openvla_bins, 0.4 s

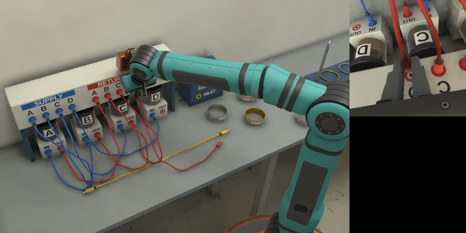R -142 -86 1363, -24 35 90, -88 32 -36, 12. Camera 1056, 1 -74 -67

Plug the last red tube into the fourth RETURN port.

125 123 134 128 128 128 1
